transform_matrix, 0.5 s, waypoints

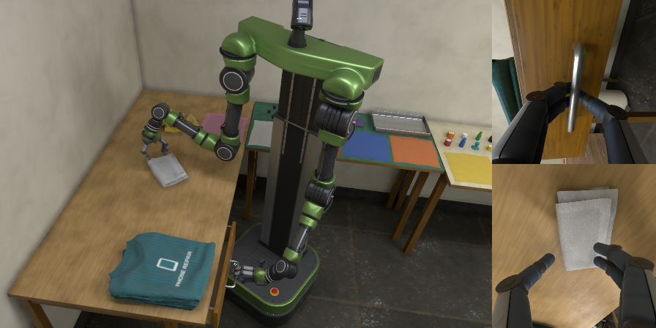R 264 -565 890, -10 3 -99, -95 30 10, 58, tips 0 -38 145, 12 37 146, -12 37 147. L 416 61 654, 51 -85 -11, -6 9 -99, 0, tips 0 6 143, 12 -1 144, -12 -1 144. Base. Camera 1186 646 2113, -61 -45 -65, -62 78 5
right matrix: -0.301 -0.949 -0.096 0.264 -0.954 0.299 0.033 -0.565 -0.003 0.102 -0.995 0.890; gripper: 0.058; thumb: 0.000 -0.038 0.145; index: 0.012 0.037 0.146; middle: -0.012 0.037 0.147
left matrix: -0.859 -0.058 0.509 0.416 -0.512 0.090 -0.854 0.061 0.004 -0.994 -0.107 0.654; gripper: 0.000; thumb: 0.000 0.006 0.143; index: 0.012 -0.001 0.144; middle: -0.012 -0.001 0.144
base: 0.000 0.000 0.000

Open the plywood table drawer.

right matrix: -0.301 -0.949 -0.096 0.263 -0.954 0.299 0.032 -0.565 -0.002 0.101 -0.995 0.891; gripper: 0.059; thumb: 0.000 -0.038 0.146; middle: -0.012 0.038 0.147
left matrix: -0.858 -0.059 0.510 0.332 -0.514 0.088 -0.853 0.200 0.005 -0.994 -0.106 0.655; thumb: 0.000 -0.012 0.133; index: 0.012 0.011 0.138; middle: -0.012 0.015 0.134
